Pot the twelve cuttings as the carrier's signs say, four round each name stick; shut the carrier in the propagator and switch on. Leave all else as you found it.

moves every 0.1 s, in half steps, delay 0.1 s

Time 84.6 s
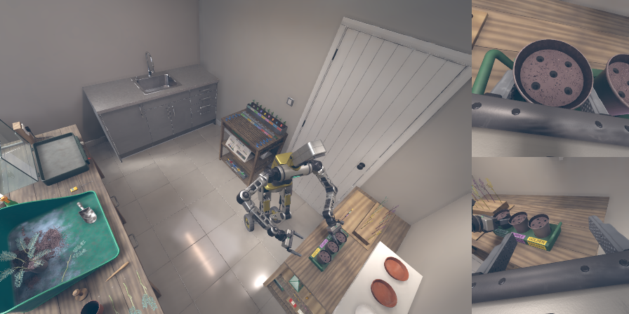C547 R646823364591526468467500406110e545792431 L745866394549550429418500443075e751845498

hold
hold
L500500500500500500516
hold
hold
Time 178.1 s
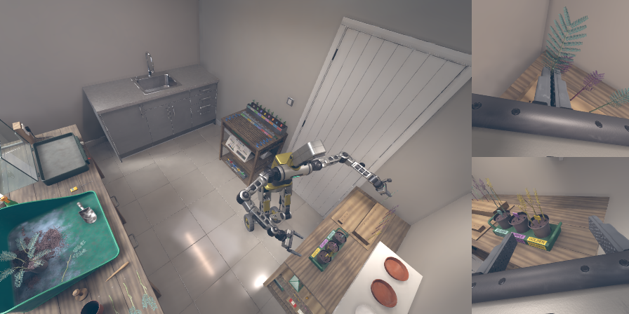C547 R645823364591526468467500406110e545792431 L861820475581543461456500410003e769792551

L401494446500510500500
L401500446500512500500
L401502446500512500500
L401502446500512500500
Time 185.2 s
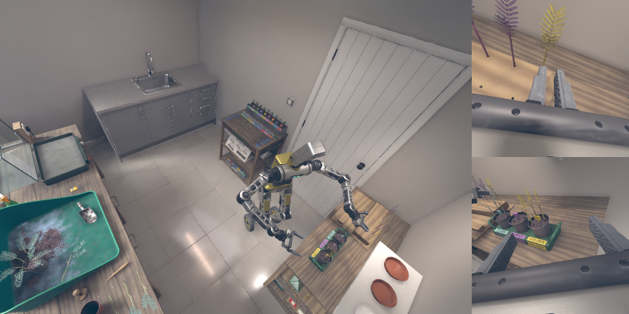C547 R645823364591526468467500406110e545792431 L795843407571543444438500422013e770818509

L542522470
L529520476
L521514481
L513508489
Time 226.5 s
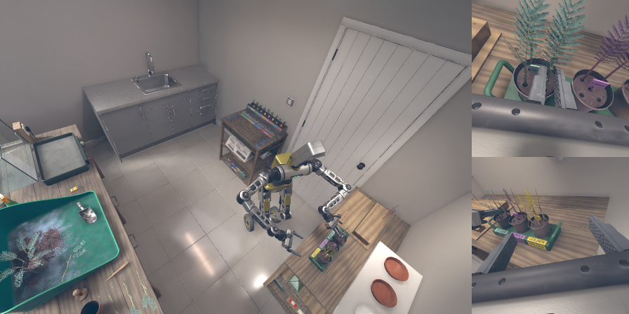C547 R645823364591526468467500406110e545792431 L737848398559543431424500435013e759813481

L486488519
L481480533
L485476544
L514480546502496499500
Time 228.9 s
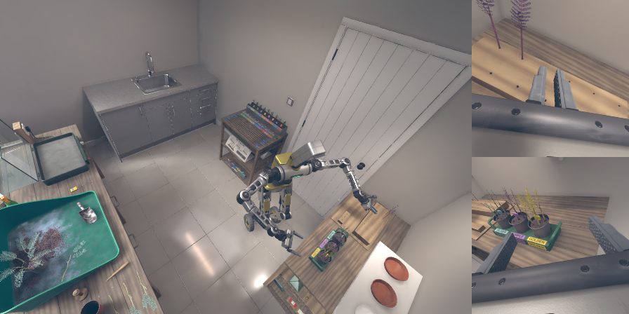C547 R645823364591526468467500406110e545792431 L833842448577543453448500415013e773800541

L590512516500494500500
L579518499500496500500
L566522487e509510447
L550522480500498500500e505508447
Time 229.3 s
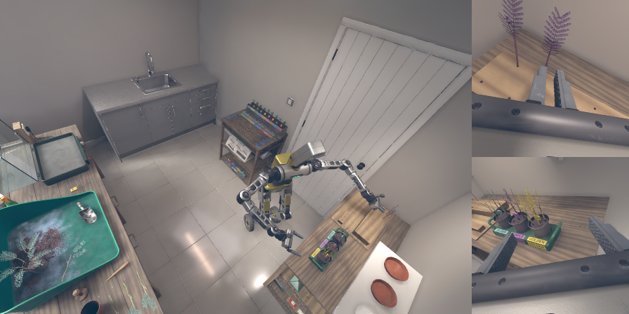C547 R645823364591526468467500406110e545792431 L853844452580542457452500412013e774801536

L537516479e505512448
L526518483e503510458
L519512488
L510504492
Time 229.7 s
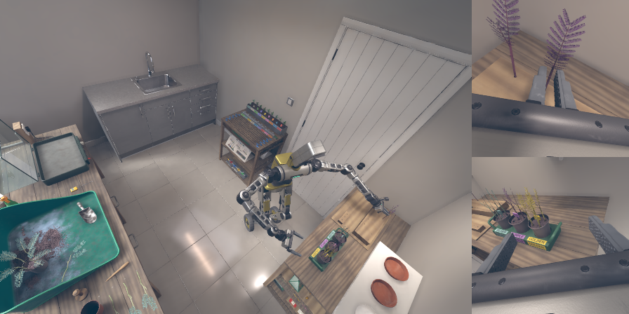C547 R645823364591526468467500406110e545792431 L862848448580542458453500412013e774803525

L503502497
hold
hold
L500500500500500500493
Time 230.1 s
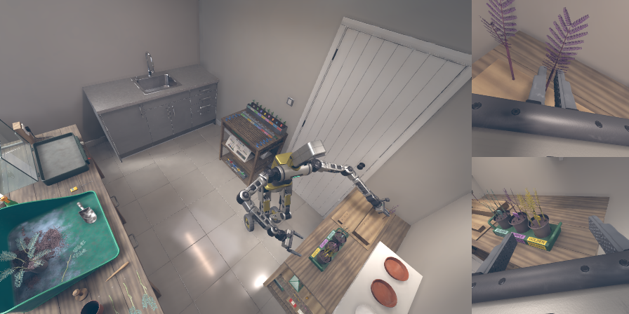C547 R645823364591526468467500406110e545792431 L863849447580542457453500412013e774804523

hold
hold
hold
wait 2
L500498500
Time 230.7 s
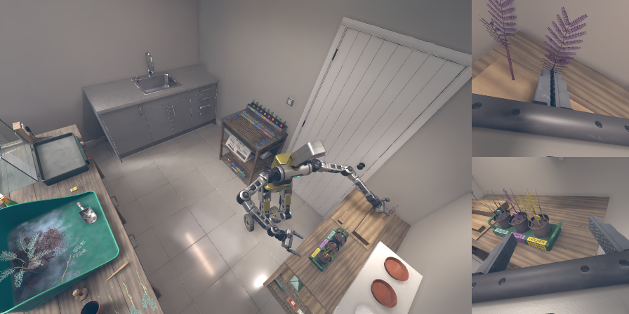C547 R645823364591526468467500406110e545792431 L863849447580542457453500412003e774804523

L500488500
L498472501
L498454501
L500438500
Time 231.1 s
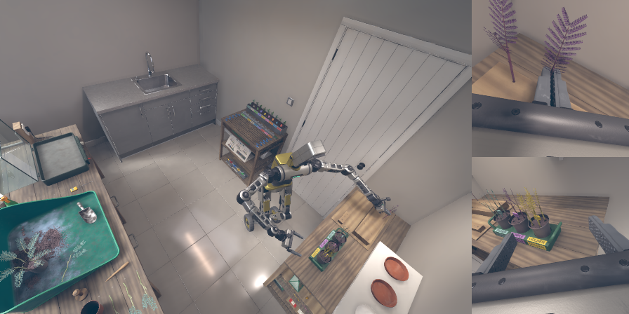C547 R645823364591526468467500406110e545792431 L863845447580542458453500412003e774803524

L497424499
L490416497
L471416492500504500500
L454424488
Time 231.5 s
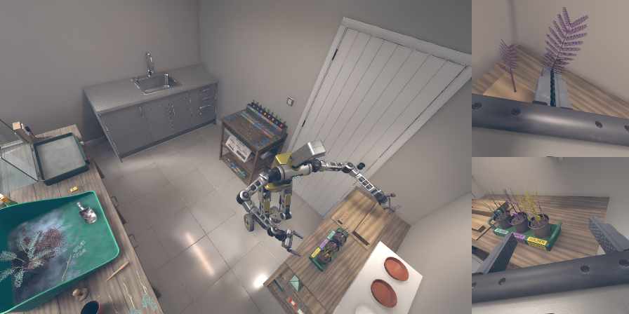C547 R645823364591526468467500406110e545792431 L861828447580542457453500412003e775799528

L464456491500504500500
L487486494
L502502499500500500500
hold
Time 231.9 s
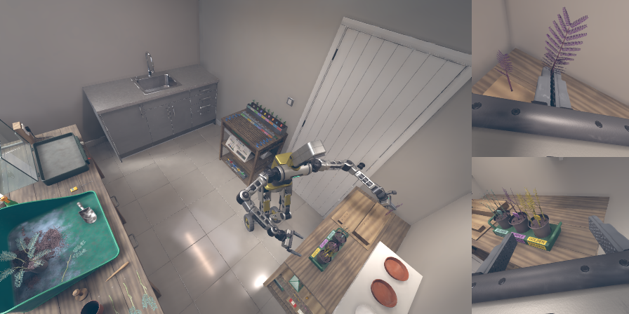C547 R645823364591526468467500406110e545792431 L855821446579542455451500413003e774797532

hold
L495490498
L486482497500502500500
L464484491500504500500
L440494483500506500500
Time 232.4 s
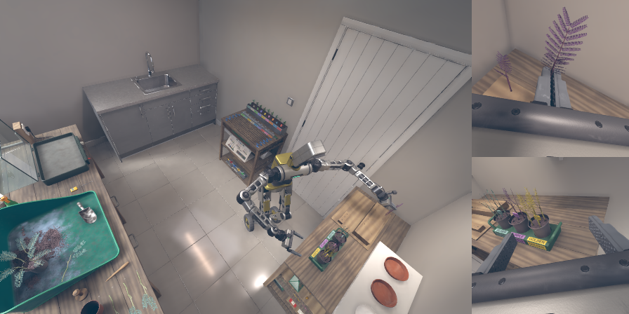C547 R645823364591526468467500406110e545792431 L854819445579542455450500413003e774797532

L415500475500506500500
L401500472500508500500
L394500471500510500500
L393500469501510502500
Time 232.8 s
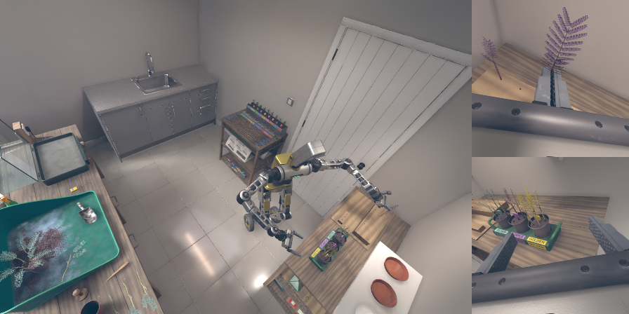C547 R645823364591526468467500406110e545792431 L837818441576542451446500416003e774797536

L393500469501510502500
L392502467500510500500
L393502469500510500500
L393500469501508502500
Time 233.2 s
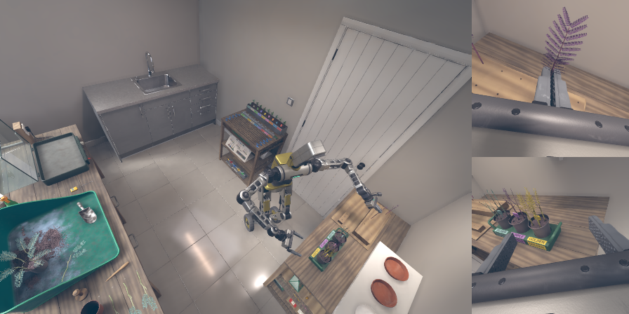C547 R645823364591526468467500406110e545792431 L814818434573542446440500420003e774797536

L393500469501508502500
Re502500499 L393502469500510500500e504492460
L394502471500510500500
L394498471500510500500
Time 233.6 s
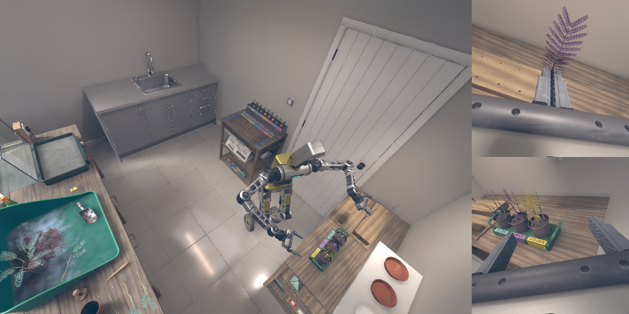C547 R645823364591526468467500406110e545792431 L791818428569543441435500424003e774797529

L391500470501510502500
L393500469501510502500
L393500469500510500500
L393502469500510500500e483490414
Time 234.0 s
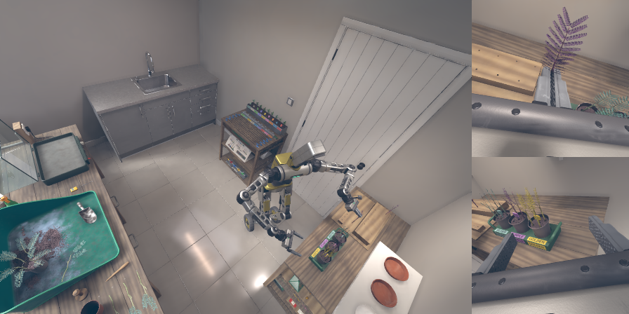C547 R645823364591526468467500406110e545792431 L768818422564543436430500429003e774796516

L394502465500508500500e478488406
L398498459500508500500
L401498451501508502500
L405500445501508502500
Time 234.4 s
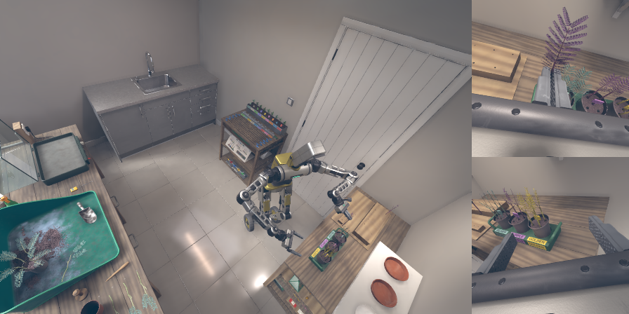C547 R645823364591526468467500406110e545793431 L745818414560543432425500434003e769795496

L410502436500506500500
L417502432500506500500
L430500433
L452500437500504500500
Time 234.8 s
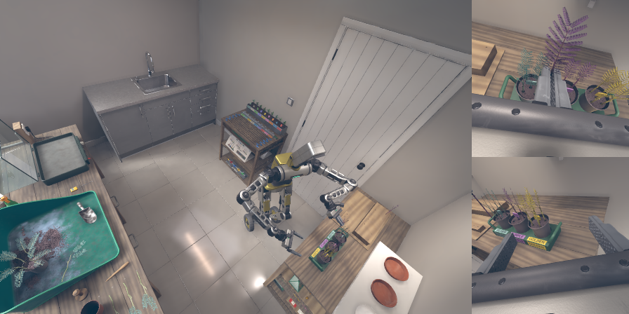C547 R645823364591526468467500406110e545792431 L726818401556543430422500437003e757795476

L487502439
L516508442
L525524460500502500500
L519536477
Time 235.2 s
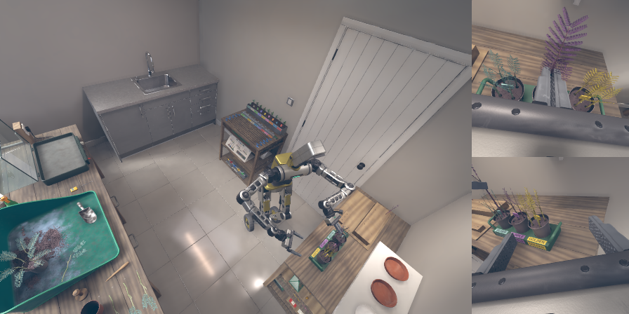C547 R645823364591526468467500406110e545793431 L721819388555544429421500438003e750795468

L510534492
L503526497
hold
L500504500
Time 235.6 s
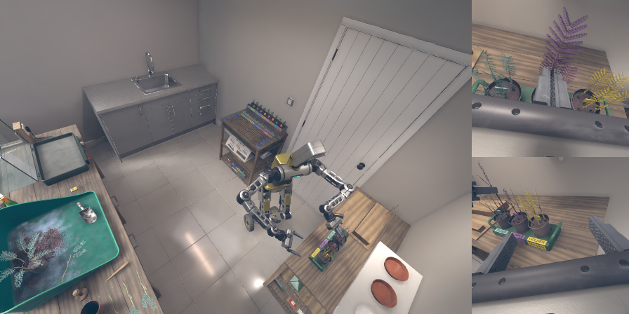C547 R645823364591526468467500406110e545793431 L724825385555544429421500439003e750799469

hold
hold
L501508502
L501518502
L501524502
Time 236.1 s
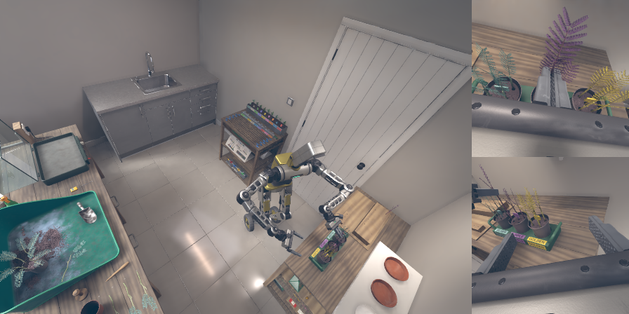C547 R645823364591526468467500406110e545793431 L724827385555544429421500439003e750799469

L500528500
L500532500
L500540500
L500548500
